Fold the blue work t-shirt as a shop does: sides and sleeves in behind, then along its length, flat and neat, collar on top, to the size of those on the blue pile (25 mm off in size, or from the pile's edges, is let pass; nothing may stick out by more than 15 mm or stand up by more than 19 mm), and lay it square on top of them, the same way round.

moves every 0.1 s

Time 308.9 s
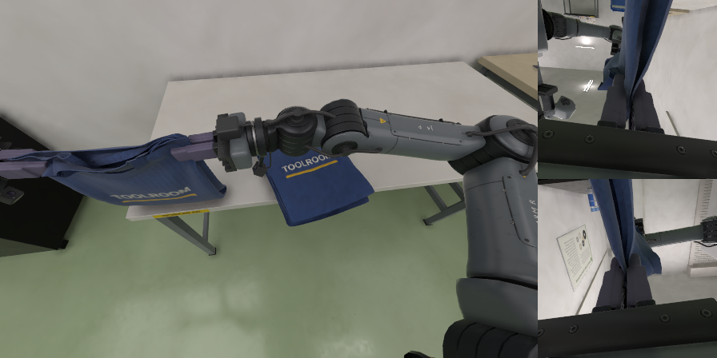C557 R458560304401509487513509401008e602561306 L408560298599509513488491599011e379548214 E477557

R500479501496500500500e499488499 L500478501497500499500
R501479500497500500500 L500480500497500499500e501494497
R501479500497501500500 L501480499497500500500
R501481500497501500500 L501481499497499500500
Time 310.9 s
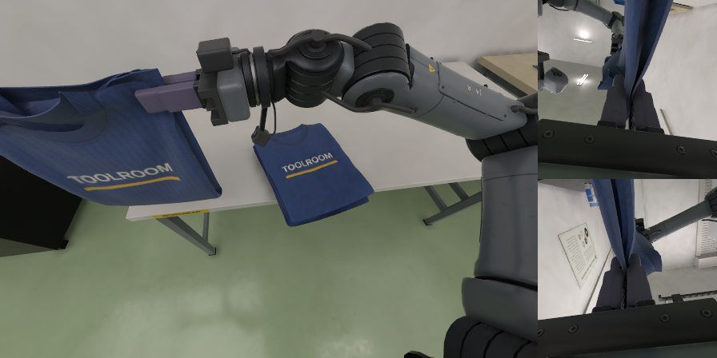C557 R459535304401509487513500401008e601551305 L410534297599509513487499599011e382538214 E477557

hold
hold
hold
hold
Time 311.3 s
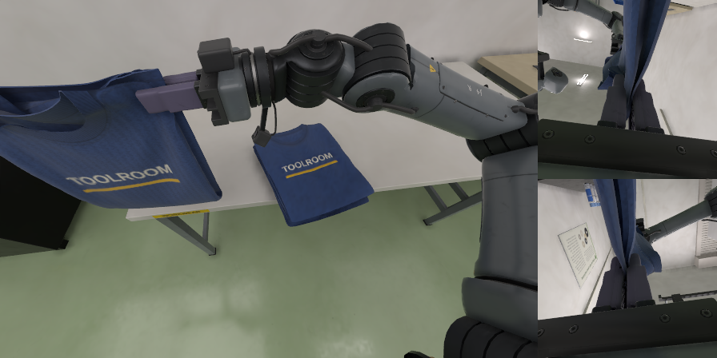C557 R459535304401509487513500401008e601551305 L410534297599509513487499599011e382538214 E477557

hold
hold
hold
hold
hold
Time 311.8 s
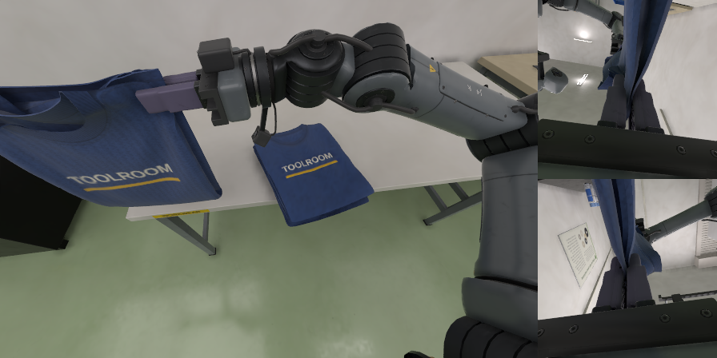C557 R459535304401509487513500401008e601551305 L410534297599509513487499599011e382538214 E477557

R505499501 L504500501
R510499502 L510500501499499500500
R514500502 L513500500
R515500502500499500500e514501494 L514499500e494513499
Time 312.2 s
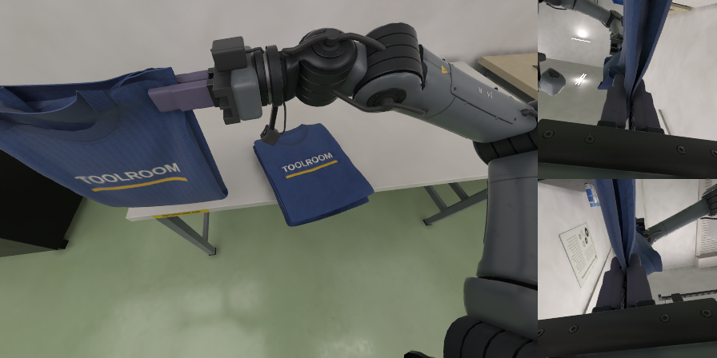C557 R463535305401509487513500401008e604551304 L413535298599509514486500599011e382540214 E477557

R516500503e514501493 L516499501500499500500e493518500
R517500503499499500500e515503493 L517499501e494521502
R518499502499498500500 L518500501e493524504
R520499502 L520500500500499500500e494527503
